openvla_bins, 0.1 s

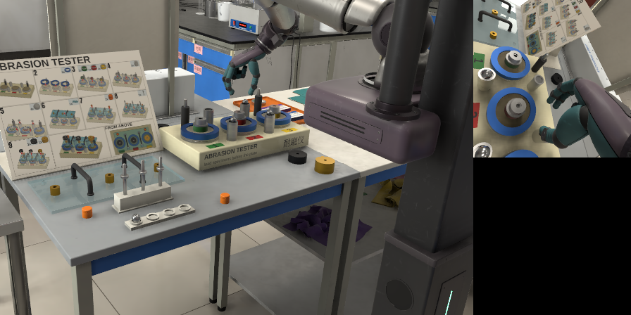R 14 -200 1567, -6 92 39, -100 -4 -4, 41, tips 15 19 124, 24 76 125, 7 74 126, -10 41 62, -22 39 56. Base. Camera 584, 6 -92 -39

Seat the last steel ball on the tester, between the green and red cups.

120 135 112 127 135 130 106 128 128 128 128 127 128 128 128 128 128 128 129 128 128 128 128 128 128
